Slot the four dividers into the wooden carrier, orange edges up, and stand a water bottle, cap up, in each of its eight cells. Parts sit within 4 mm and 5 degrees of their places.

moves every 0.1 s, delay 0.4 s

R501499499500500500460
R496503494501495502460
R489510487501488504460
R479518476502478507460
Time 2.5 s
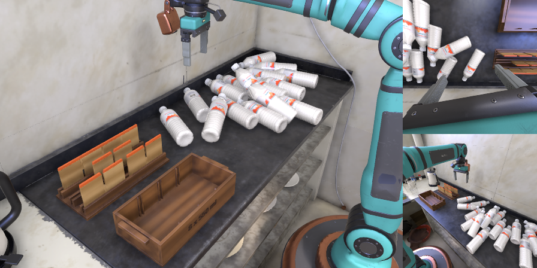C533 R496595496500600500459500409110

R470525466502469510460
R464530459502463512500
R461532456501460513500
R460534454500458514500
R460534453498458514500
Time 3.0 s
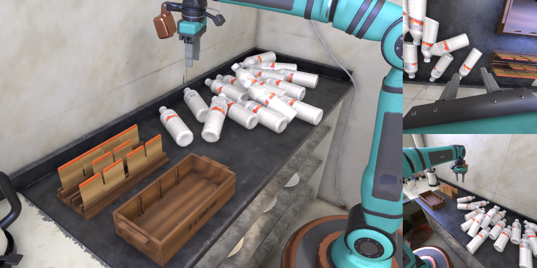C533 R492599492496600501471500404038

R460534452496458514500
R461533451495458514500
R462533451493458513500
R463533451492458512500
R467530455492462511500
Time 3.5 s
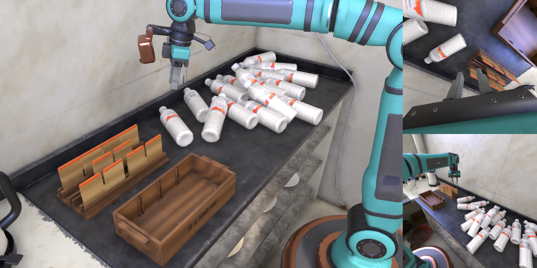C533 R477611476481598496522500402030

R472525462492468509500
R481517472494477506500
R489509484
hold
R499501497
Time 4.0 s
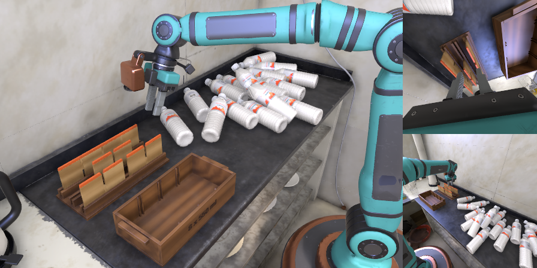C533 R463624459474593475568500427030

R500500499499499501500
hold
hold
hold
hold
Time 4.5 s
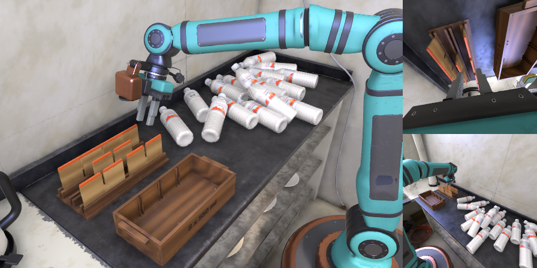C533 R459627453475591468579500438030

hold
R501498500
R502497500
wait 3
R501501499
R499511495
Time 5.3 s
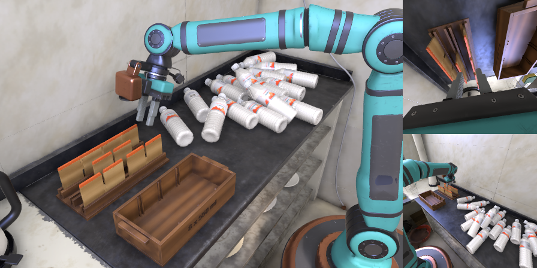C533 R459627453474591467579500439030

R497523491
R494537486
R492546484
R493548484
R494544487
R496538491
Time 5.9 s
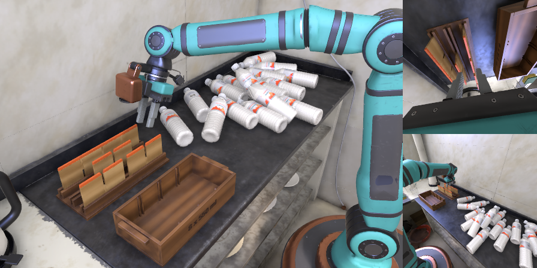C533 R459630452474591467579500439030

R497532493500500500500
R498521496
R500512497500500500470
hold
R501500500
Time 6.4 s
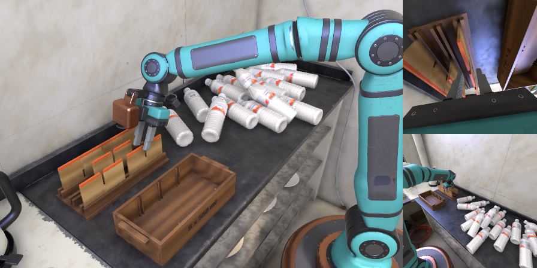C533 R456646447474591467579500439030

hold
R500496500
R501484500
R501468500
R501448500
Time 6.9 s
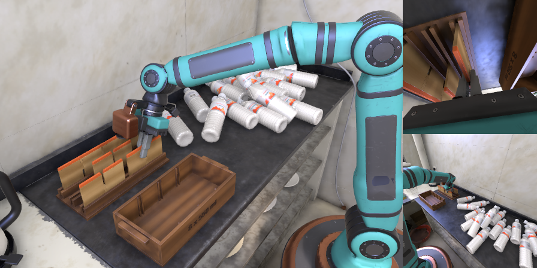C533 R455652446474591467579500439005

R502434499
R505428497500505500500
R510432494500512500500
R519450489500522500500
R526470485500531500500
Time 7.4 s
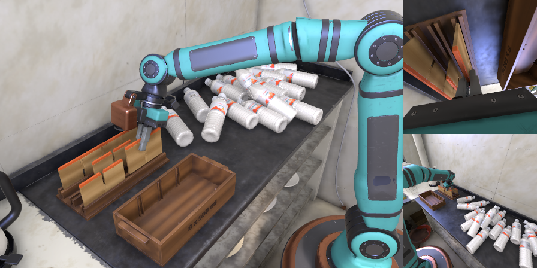C533 R455643446474591467579500439005

R530487482500537500500
R533495480500539500500
R533498480500540501500
R534498480500541501500
R535498481500541501500
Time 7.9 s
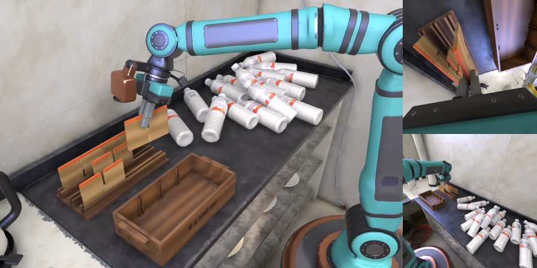C533 R460623443468591474564500423005

R535498480500541500500
R536498481500541500500
R536499481500541500500
R537499481500541500500
R537499481500541500500
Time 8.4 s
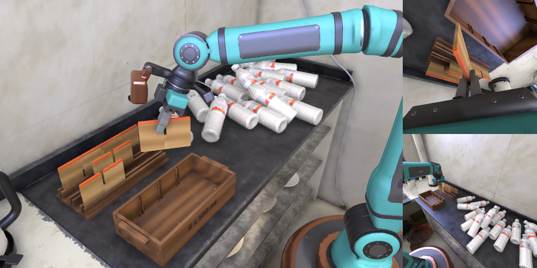C533 R472623435459591493517500401005

R536503481500540500500
R533509482501537500500
R525520487501527500500
R515527492
R507523497500507500500
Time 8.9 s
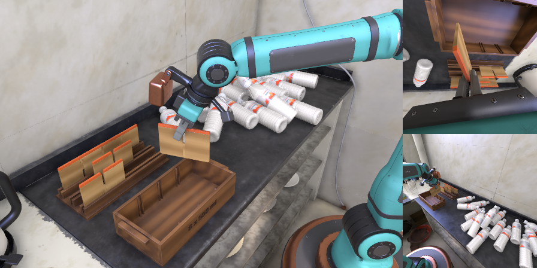C533 R485623428461591514465500406005

R503515499
hold
hold
hold
hold
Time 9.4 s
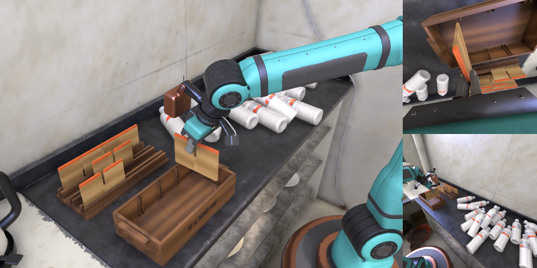C533 R492631424467591525440500420005

R502505501500501500500
R502513501
R502522501
R502530501
R501539500
R501545500
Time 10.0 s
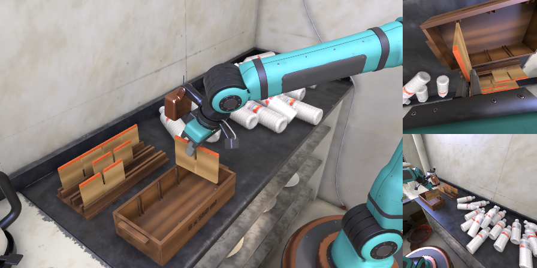C533 R493632424467591525439500421005

R501542500
R501534500
R502521500
hold
hold
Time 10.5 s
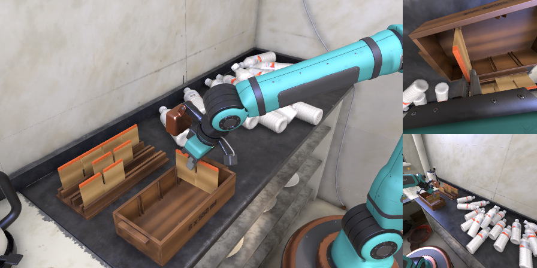C533 R493645424467591526439500421005

hold
hold
R501499500499500500517
hold
hold
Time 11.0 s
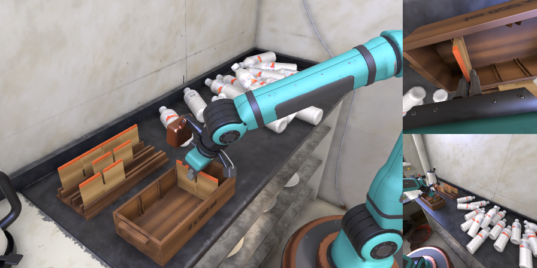C533 R493653424467591526439500421005

hold
R501490500500500500508
R501474500
R495458500500496500500
R486448499500489500500
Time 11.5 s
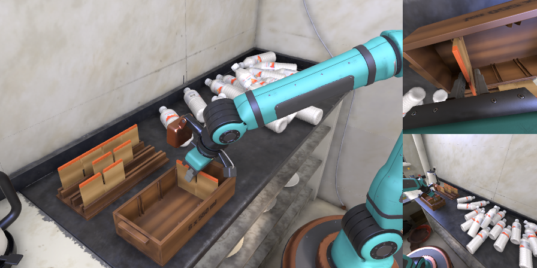C533 R493653424467591525439500421022

R472452499500479500500
R460467497500470500500
R451482497501463501500
R446492495500459501500
R445496496500458502500
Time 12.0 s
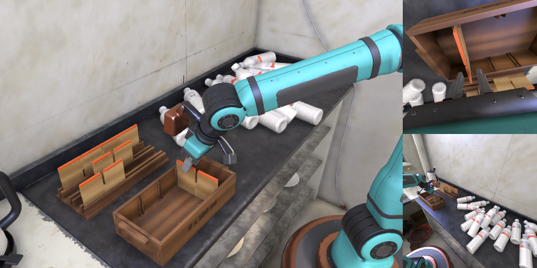C533 R491642424466591523443500418030

R445497495500457502500
R445497496500457502500
R446498495500457502500
R446498496499457501500
R446498495499457501500
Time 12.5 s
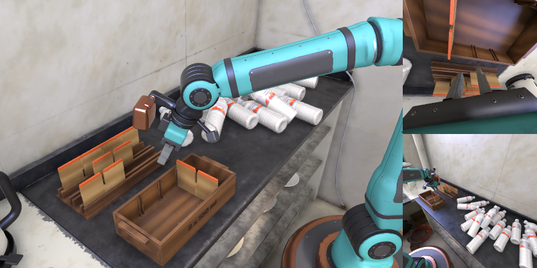C533 R472636423459591505487500401030

R447497496499457501500
R448497496499457502500
R453497497499461502500
R461498497499467501500
R472498498499476501500
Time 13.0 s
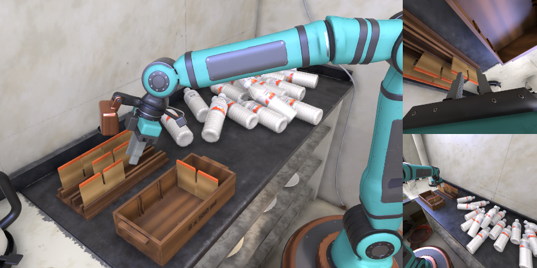C533 R452635421462591483541500409030

R484498499499485501500
hold
hold
hold
hold
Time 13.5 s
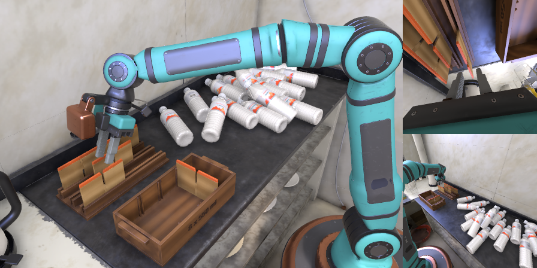C533 R436635420472590467577500436030

hold
R497511496
R494523492
R492535489
R492540489
R494538491
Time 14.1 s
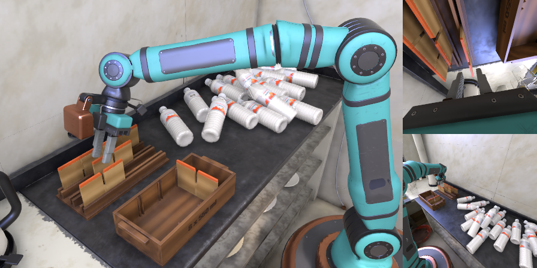C533 R435635420473590466579500439030

R496533493500500500500
R498522496
R499513498500500500470
hold
R501500500
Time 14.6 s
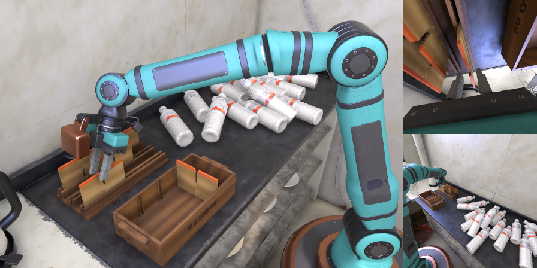C533 R432647416473590466579500439030

hold
R501496500
R501484500
R501468500
R501447501
R502433500500501500500
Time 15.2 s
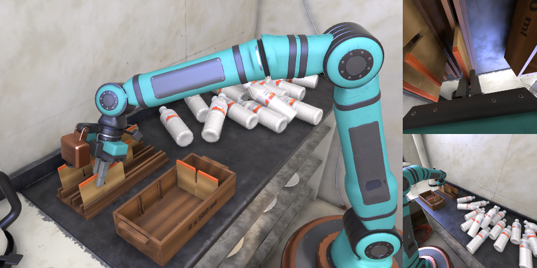C533 R431652415473590466579500439005

R506428498500505500500
R512432495500512500500
R520450490500522500500
R526470487500531500500
R531486484500537500500
